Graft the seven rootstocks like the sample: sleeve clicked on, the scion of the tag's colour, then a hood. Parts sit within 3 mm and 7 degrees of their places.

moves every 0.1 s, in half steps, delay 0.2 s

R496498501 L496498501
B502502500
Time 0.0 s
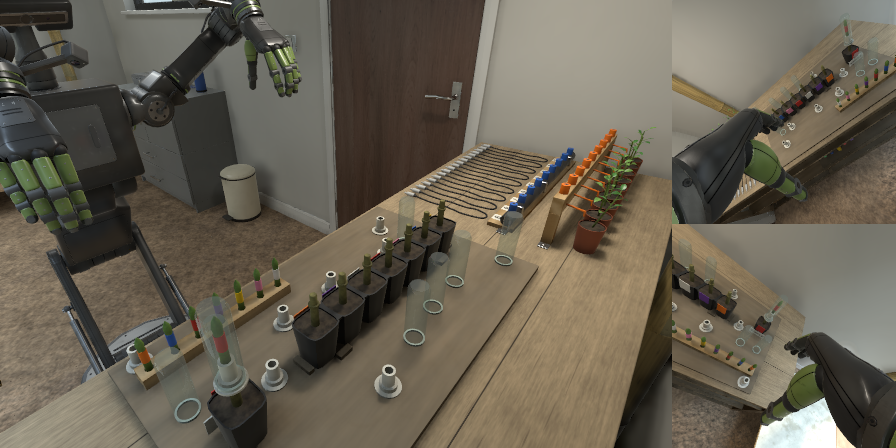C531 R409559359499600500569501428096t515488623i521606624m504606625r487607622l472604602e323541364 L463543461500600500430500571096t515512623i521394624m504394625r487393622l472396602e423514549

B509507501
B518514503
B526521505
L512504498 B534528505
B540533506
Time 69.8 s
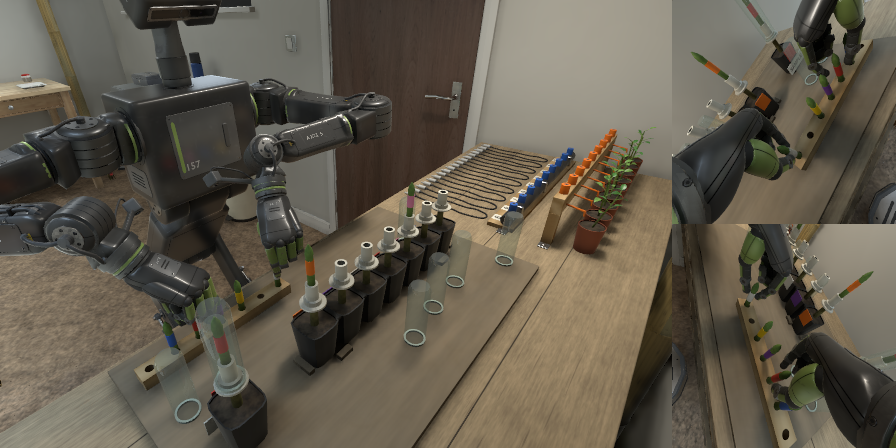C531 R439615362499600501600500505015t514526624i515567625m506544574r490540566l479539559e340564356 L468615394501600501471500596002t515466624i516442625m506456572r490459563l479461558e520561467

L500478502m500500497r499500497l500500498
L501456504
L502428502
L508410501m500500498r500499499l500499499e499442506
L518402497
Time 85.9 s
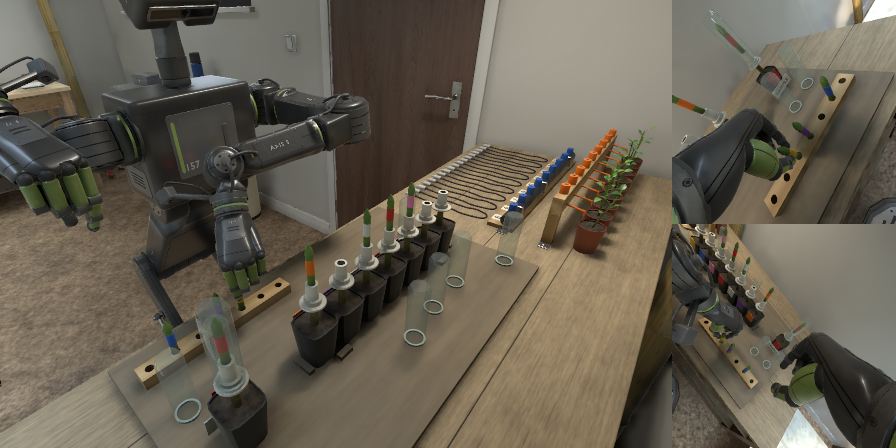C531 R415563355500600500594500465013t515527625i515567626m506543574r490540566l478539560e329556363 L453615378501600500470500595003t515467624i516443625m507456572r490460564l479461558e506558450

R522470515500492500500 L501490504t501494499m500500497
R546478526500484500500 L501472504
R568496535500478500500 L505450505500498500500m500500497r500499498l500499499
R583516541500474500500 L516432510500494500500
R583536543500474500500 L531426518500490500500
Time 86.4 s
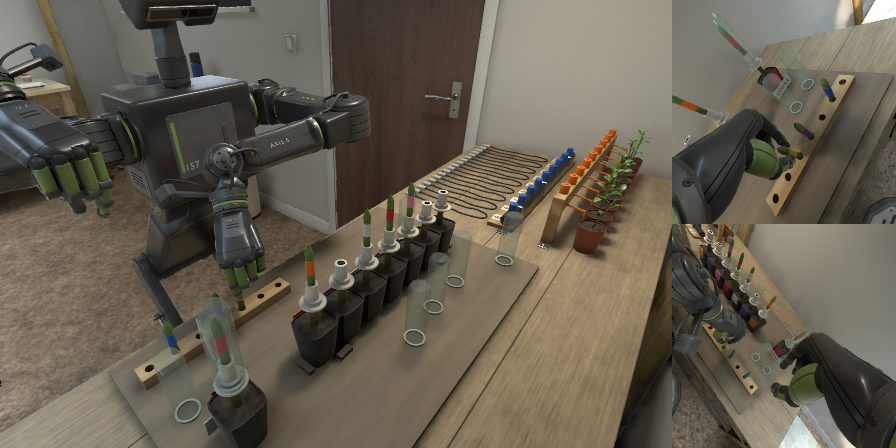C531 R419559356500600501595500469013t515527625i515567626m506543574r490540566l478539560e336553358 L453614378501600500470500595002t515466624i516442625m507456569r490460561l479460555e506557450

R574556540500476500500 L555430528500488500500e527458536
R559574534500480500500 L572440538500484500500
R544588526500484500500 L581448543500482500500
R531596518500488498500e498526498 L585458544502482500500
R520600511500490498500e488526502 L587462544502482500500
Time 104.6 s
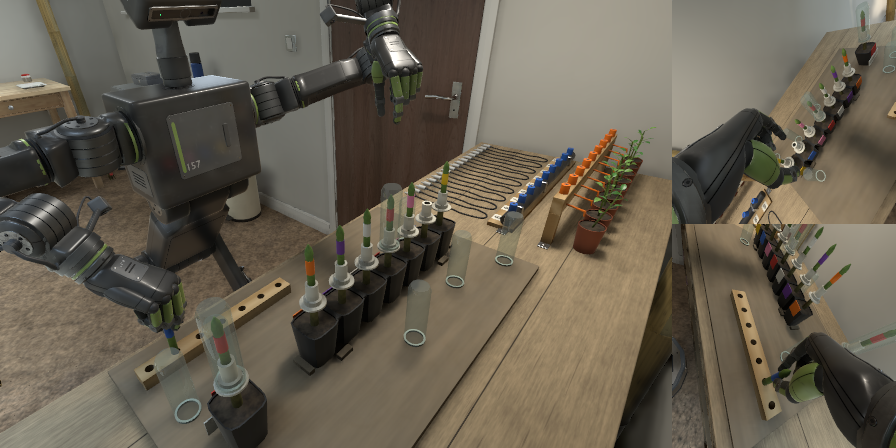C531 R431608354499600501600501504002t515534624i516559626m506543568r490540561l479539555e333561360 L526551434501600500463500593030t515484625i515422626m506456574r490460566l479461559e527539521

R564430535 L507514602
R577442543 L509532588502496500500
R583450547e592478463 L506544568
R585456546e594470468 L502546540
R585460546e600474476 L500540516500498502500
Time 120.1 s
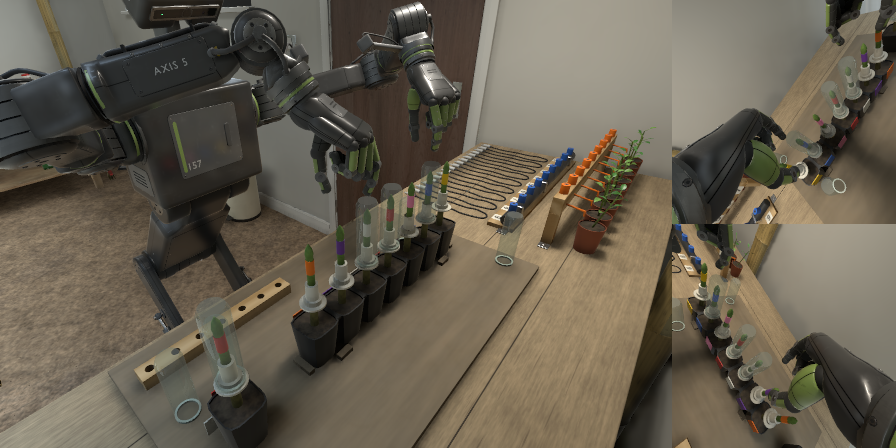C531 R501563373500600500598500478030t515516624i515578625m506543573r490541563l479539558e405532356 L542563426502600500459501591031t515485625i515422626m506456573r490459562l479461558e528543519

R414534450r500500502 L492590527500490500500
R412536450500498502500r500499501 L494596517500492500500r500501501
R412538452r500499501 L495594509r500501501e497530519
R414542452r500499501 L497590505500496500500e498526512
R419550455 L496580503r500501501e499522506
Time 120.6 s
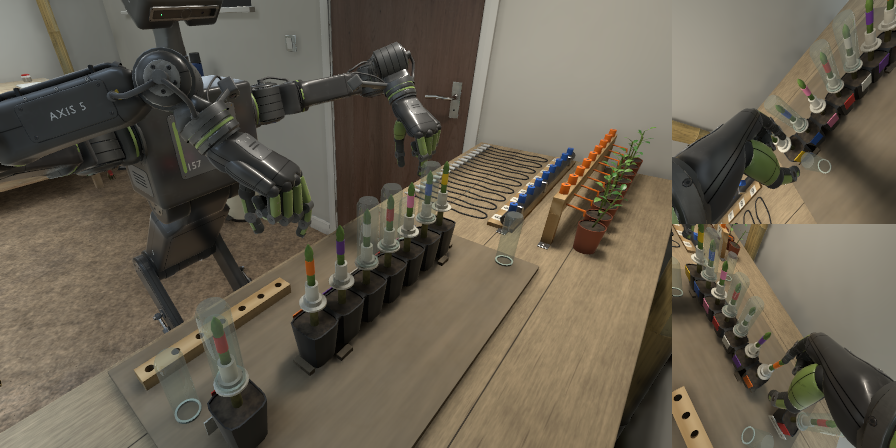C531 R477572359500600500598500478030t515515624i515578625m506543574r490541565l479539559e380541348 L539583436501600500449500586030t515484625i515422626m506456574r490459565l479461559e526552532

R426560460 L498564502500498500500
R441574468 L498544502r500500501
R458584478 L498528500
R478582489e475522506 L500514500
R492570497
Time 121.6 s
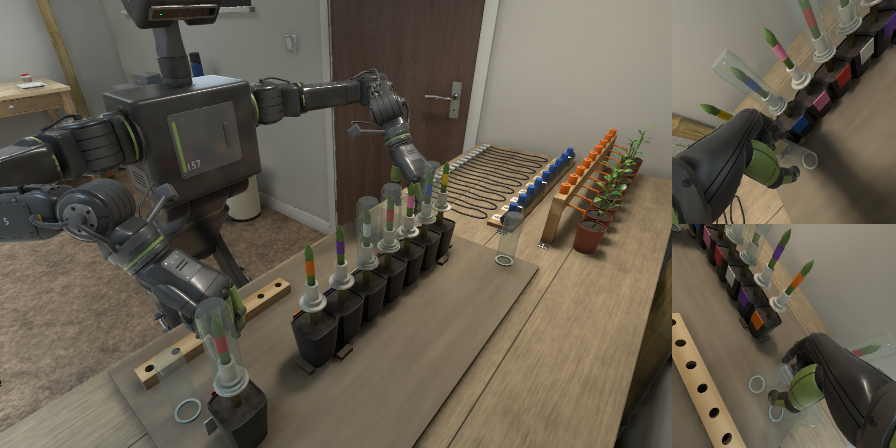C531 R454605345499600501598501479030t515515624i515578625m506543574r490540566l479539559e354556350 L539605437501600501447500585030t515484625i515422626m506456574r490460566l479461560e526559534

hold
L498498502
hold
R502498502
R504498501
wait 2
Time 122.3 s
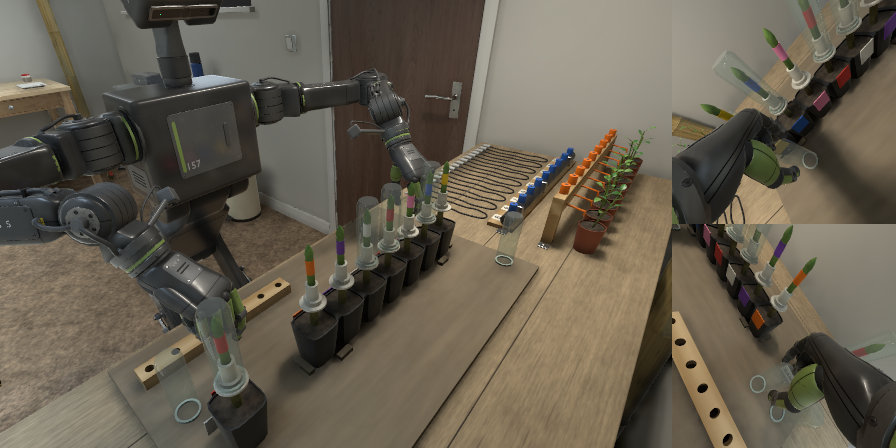C531 R454606346499600501598501479030t515515624i515578625m506543574r490540566l479539559e354556350 L539605437501600501447500585030t515484625i515422626m506456574r490460566l479461560e526559535

hold
R496498503t500505500i500495500 Lt500495500i500506500
L500498502
Rt500505500i500495500 Lt500495500i500507500
Rt500504500i500495500 Lt500495500i500507500
Rt500504500 Lt500495500i500507500
Rt500504500i500495500 Lt500500499i500503499
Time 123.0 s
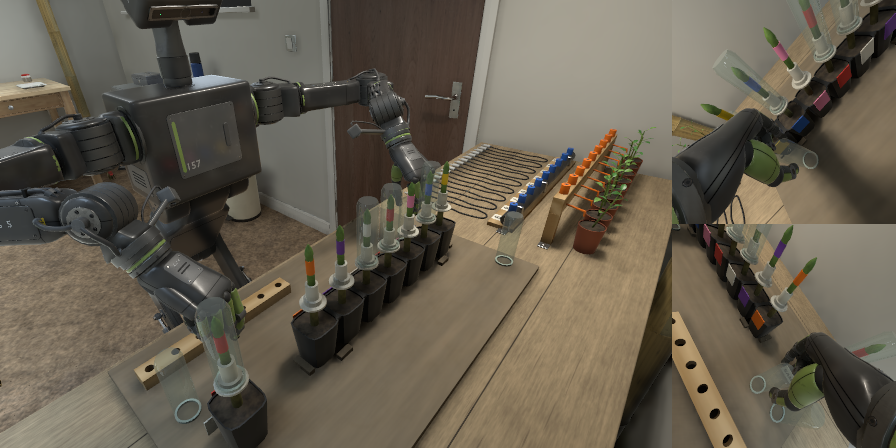C531 R454606346499600501598501479024t515520625i515573625m506543574r490540566l479539559e354557350 L539605437501600501447500585023t515480625i515428626m506456574r490460566l479461560e526559535

Rt500501500i500499500 Lt500495499i500506498m500500499r500500499l500500499
Rt500505499i500495499m500500499r500500499l500500499 Lt501493499i501507498m500500497r500500497l501500497
Ri501495499m500500497r500500497l501500497
Rt500507499i501493499 Lm500500497r500500497
Rm500500497r500500497 Lt500494499m500500497r500500497l500500498
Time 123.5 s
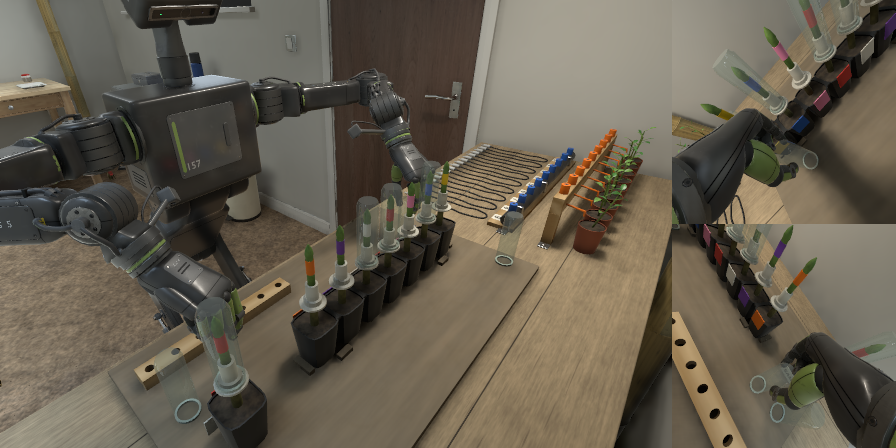C531 R454606346499600501598501479020t515522625i515570625m507543573r490540566l479539559e354557350 L539605437501600501447500585020t515479625i515432625m506456572r490460564l479461558e526559535

R498494502m500500497r500500497l500500498 L498496502m500500497
R498474502m500500497 L498478502500498500500
R498448500m500500497r500501498l500501498 L498452502500496500500m500500497r500499498l500499498
R498420500 L498424500500496500500
R498398502 L498402500500494500500
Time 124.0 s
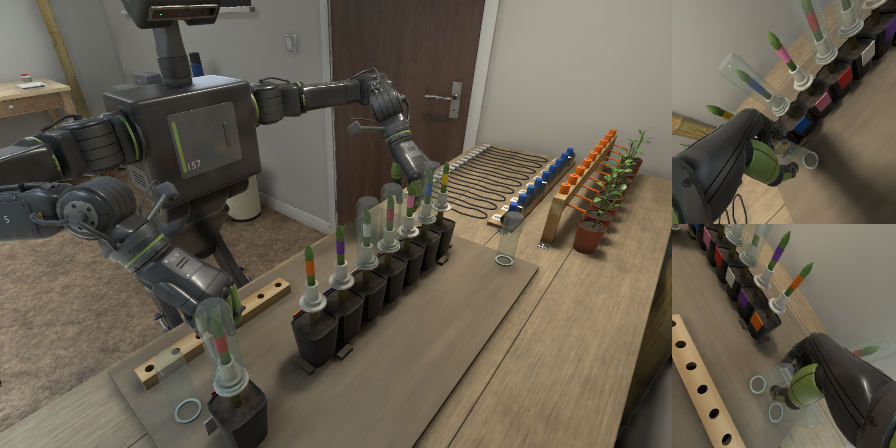C531 R454602346499600501598501479019t515523625i515570626m507543568r490540561l479539555e354556350 L539602437501600501447500585020t515479625i515432625m506456568r490460561l479461555e526558535

R500388502m500501499r499501499l500501499e516462500 L498392502500494500500e502460484
R503388504e522458499 L498392502500494500500e501458478
R509388505e532458499 L500392502500494500500e503458475
R517388508e542454498 L502392500500494500500e500454470
R530392510e555450500 L506390497500490500500
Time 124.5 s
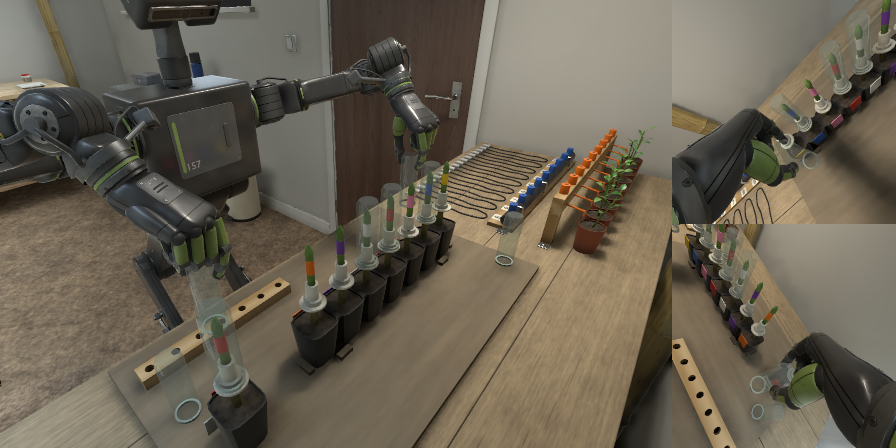C531 R455575346499600501598501479020t515523625i515570626m507544566r490541560l478541554e357548350 L539576437501600501442500581020t515479625i515432625m507456566r490459560l479460554e526550531

R542400514e565448503 L509394495500486500500
R561412519e580446507 L519400491500482500500
R578426521e589448513 L529414488500476500500
R591446525 L540442480500470500500
R593466527 L547472477500466500500
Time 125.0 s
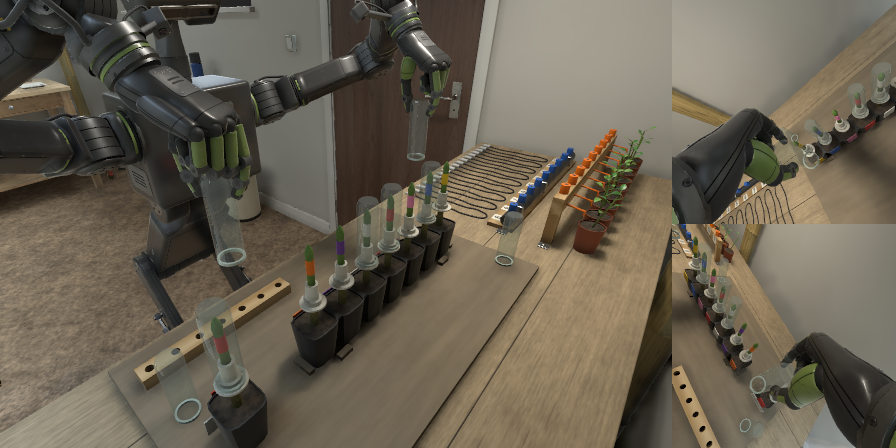C531 R467548349499600501598501479020t515523625i515570626m507544566r490541560l478541554e373534350 L543548435501600501432500573020t515479625i515432625m507456566r490459560l479460554e526537522

R580492525 L547498477500464498500
R561514519 L543514478500468498500
R536526511 L528524484500478498500
R513528504 L511526492500488498500
R498518502 L500514498
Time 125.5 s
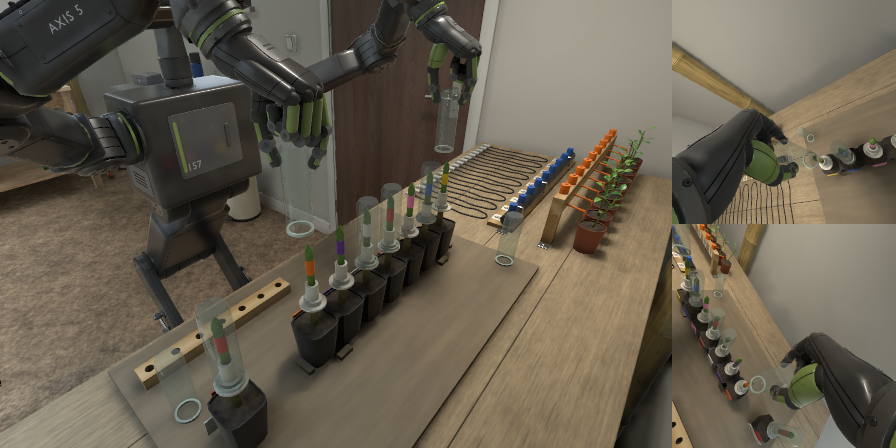C531 R489545355499600500598501479020t515523625i515570626m507544566r490541560l478541554e395527355 L556545429501600501413500549020t515479625i515432625m507456566r490459560l479460554e525531510

hold
L496498503
Rt501506499r500501499
hold
L498498500
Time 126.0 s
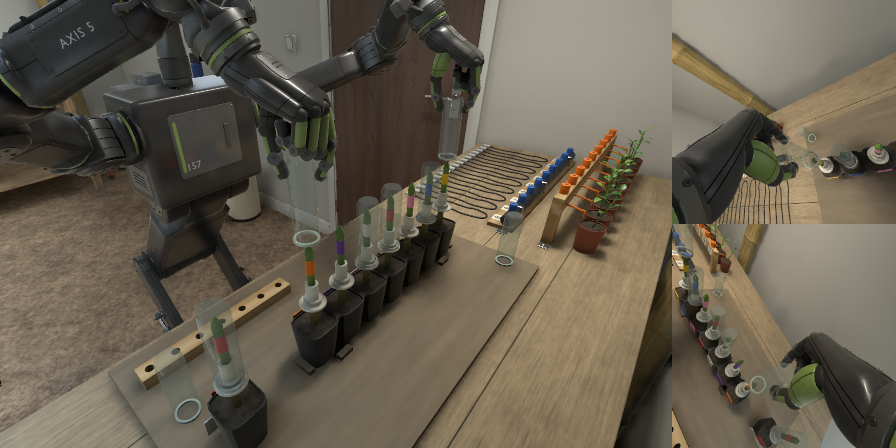C531 R489548355499600500598501479020t515523625i515570626m507544566r490541560l478541554e396529355 L556548428501600501411501546020t515479625i515432625m507456566r490459560l479460554e526532509

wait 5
R496498501
hold
hold
hold
R498514500 L498514500
R500534500e493512493 L498534500500498500500
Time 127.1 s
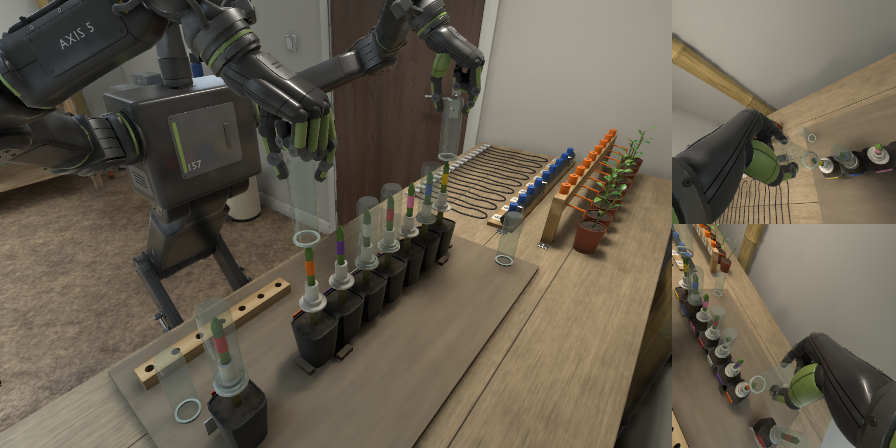C531 R489548355499600500598501479020t515523625i515570626m507544566r490542559l478541553e396529355 L556548428501600501411501547020t515479625i515432625m507456566r490459560l479460554e526532509

R500558500e486524488 L498556500
R498572500e488530486 L498572500
R498576500 L498576500
R498566502 L498568500
R496554503 L498552502
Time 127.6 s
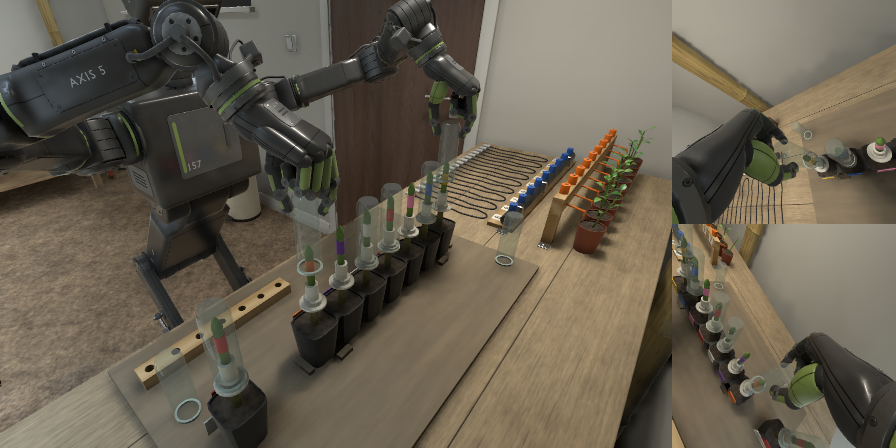C531 R489562355499600500598501479020t515523625i515570626m507544566r490542559l478541553e393534352 L556562428501600501411501546020t515479625i515432625m507456566r490459560l479460554e527538512

R496540501 L496538503e503514506
R498526500 L496526501e501506504
R498516500 L498516500
R496512503 L498510500
R498510502 L498510502
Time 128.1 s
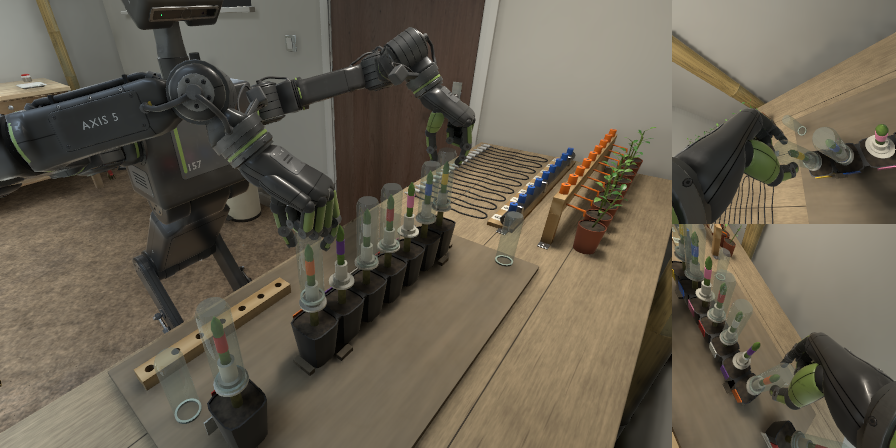C531 R489575355499600500598501479020t515523625i515570626m507544566r490542559l478541553e391540350 L556574428501600501411501546020t515479625i515432625m507456566r490459560l479460554e528543515

R498504500
hold
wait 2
Rt501503499i500497499 L498496500t500497500i500503500
R498494500t499500500i500499500 L498492500t500501500i500501500
R498482500t500498500i500502500 L496482501t500502500i500498500
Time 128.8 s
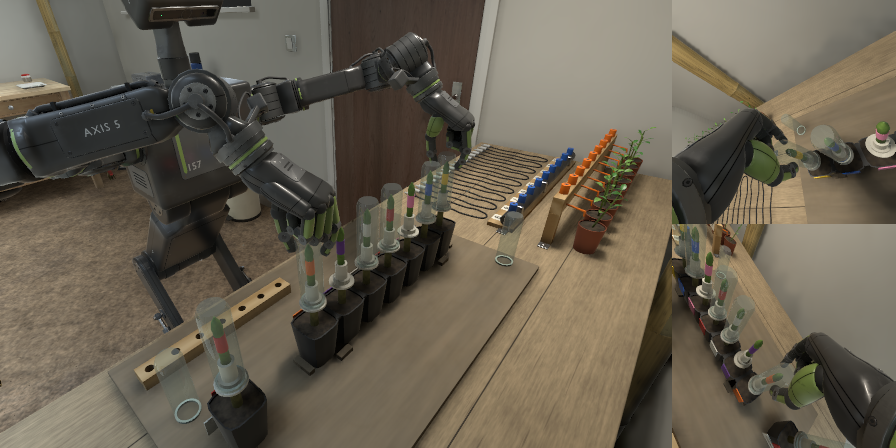C531 R489576355499600500598501479020t515523625i515570626m507544566r490542559l478541553e391541350 L556576428501600501411501546020t515479625i515432625m507456566r490459560l479460554e529544515

R496468501500502498500t500496500i500504500 L496470501t500504500i500496500
R492452499500504500500t500493500i500508500m500500502r500500502l500500501 L502452500500502500500t500507500i500491500m500500502r500500502l500500501
R483442494500506500500m500499505r500499504l500499504e495472507 L512440496500504500500t500504500m500500505r500500503l500500502
R461452483498512500500t500497500i500504500m500500506r500499504e470478502 L533452489500508500500m500500506r500500503
R435474469500518500500m500500505r500499504e447488498 L556476480500512500500t500499500m500500505r500500503l500500502
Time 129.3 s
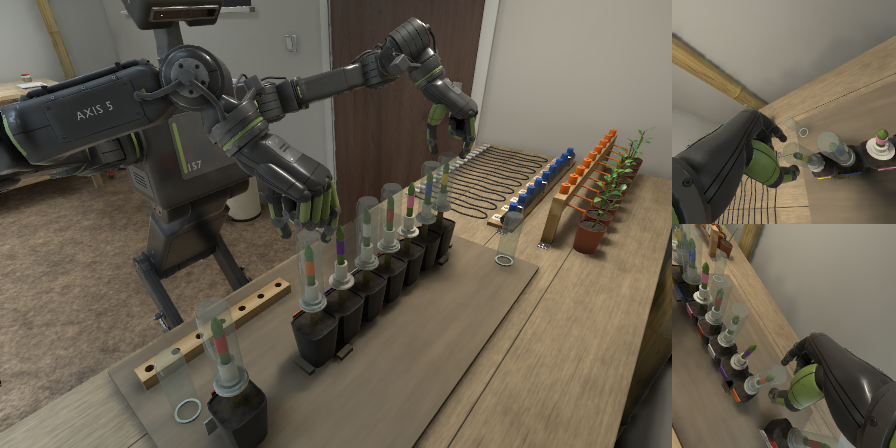C531 R488569355499600500597501477028t515517625i515576626m507544567r490542560l478541554e391539350 L557568428501600501412500547029t515484625i515425626m506456567r490459560l478460554e528542514

R417494457500524500500m500500503r500499503l500500502e430504494 L575502471500516500500m500500503
R410508452500526500500r500500502e420518493 L584522466500518498500m500500502r500500502l500500502
R408520453500526500500m500500501r500500502e419522498 L584542468498516498500r500500502
R409528455500526500500r500500501 L577560473498514498500l500500502
R413540458500524500500l501499501 L564576479500512498500
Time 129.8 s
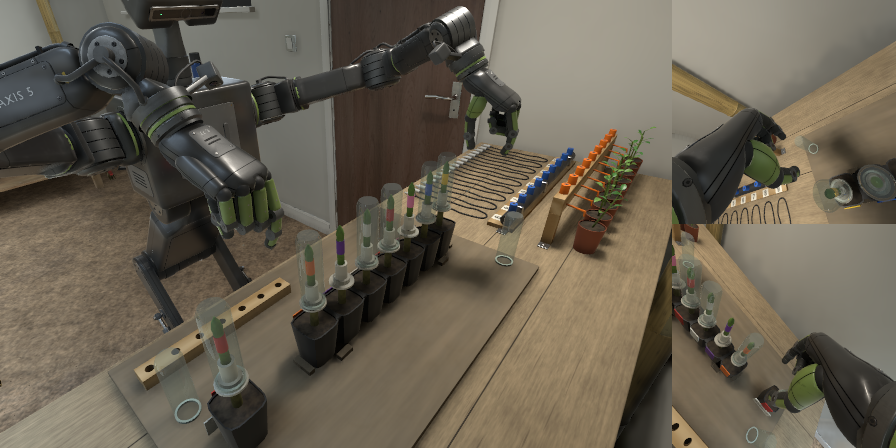C531 R469566344500600500591500458031t515515625i515578626m507544573r490541565l478540558e376537349 L576567421501600502419500558030t515484625i515422626m506456574r490459564l478460557e528541505

R420552461500522502500 L548588483500512498500r500501501
R433568467500520502500 L533596489498508498500e504544485
R446580473500518500500 L521598495498506498500l501501501e505542493
R459590482500514500500 L512586500
R472592488500512500500 L504570499500502500500
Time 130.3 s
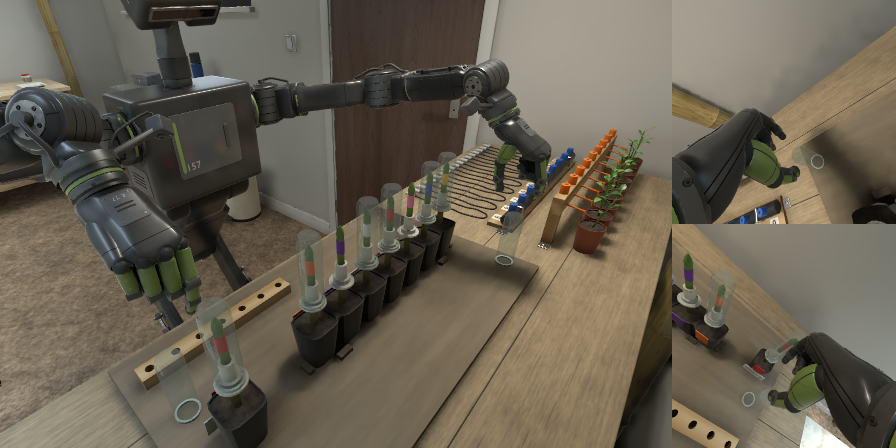C531 R448581333500600500580500440031t515515625i515578626m507544574r490540566l479539559e355547351 L590589416501600501425500566030t515484625i515422626m506456574r490460566l478460559e529551495

R483584494500508500500 L502550500500502500500
R492568497498506500500 L500530500
R496548501 L498512502
R498530502500502500500
R498512502 L499498504
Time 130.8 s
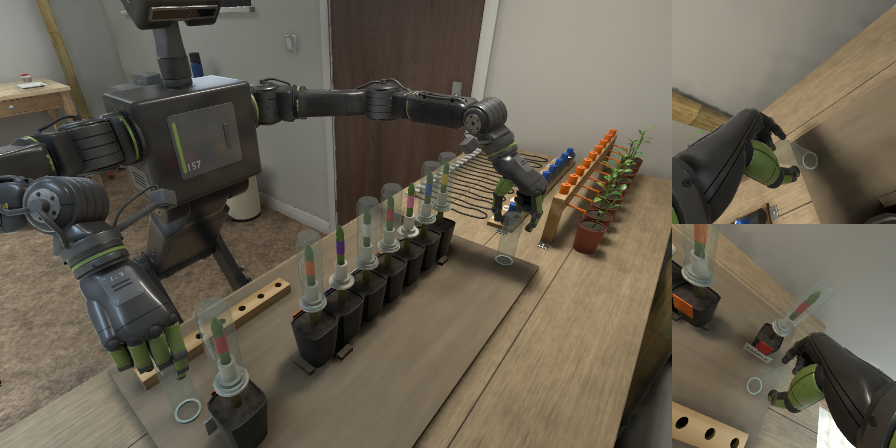C531 R443603330500600500574500433031t515515625i515578626m507544574r490540566l479539559e348555352 L591605415501600501427500568030t515484625i515422626m506456574r490460566l479461560e530559495

hold
hold
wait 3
R502496502 L500498502
hold
hold
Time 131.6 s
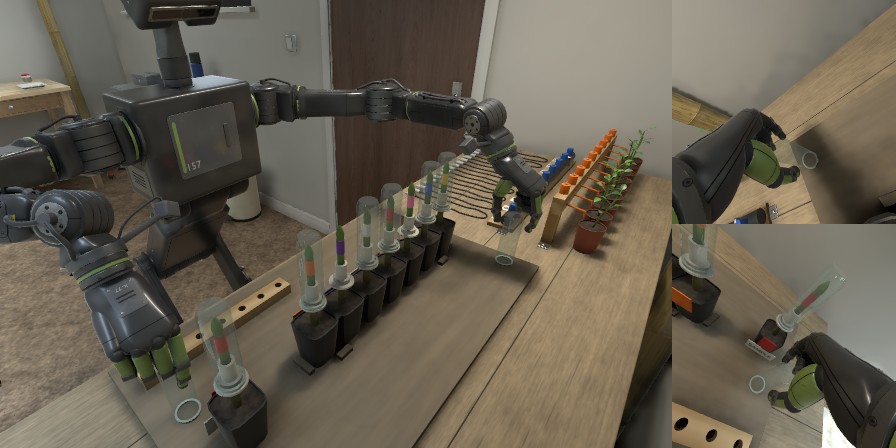C531 R443606330499600500574500432031t515515625i515578626m507544574r490540566l479539559e347556352 L591605416501600501427500568030t515484625i515422626m506456574r490460566l479461560e530560495

hold
R499498504t500505500i500495500 L499498504t500494500i500506500
hold
R498500502t500505500i500495500 L499498504i500506500
Rt500505500i500494500 Lt500495500i500506500
R498498502t500504500 Lt500495500i500506500
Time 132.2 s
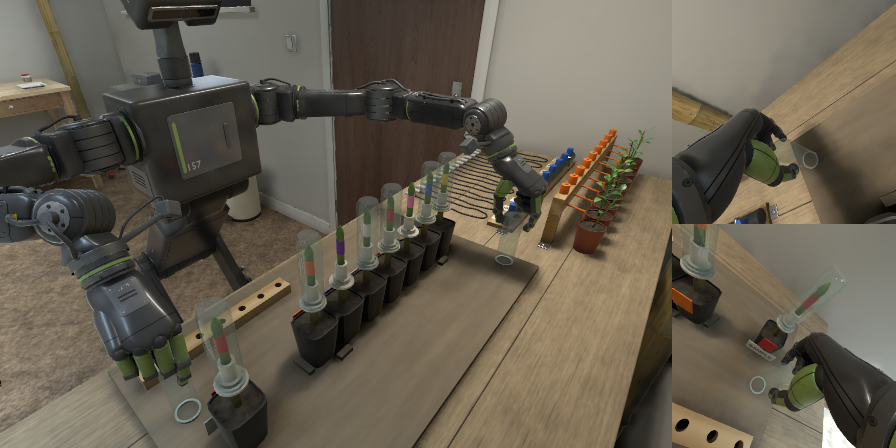C531 R443606330500600500574500432025t515519625i515574626m507544574r490540566l479539559e348556352 L591605416501600501427500568023t515480625i515427626m506456574r490460566l479461560e530560495

Rt500504500i500494500 Lt500495500i500504500
Rt500502499i500497499 Lt500496499i500505499r500500499
Rt500506499i501494499m500500498r500500498l500500498 Lt501494498i501507498m500500497r500500497l500500498
Rm500500497r500500497 Lt500494498
Rt500507499i501493499l501500497 Lt500491498i501509498m500500497r500500497l501500497
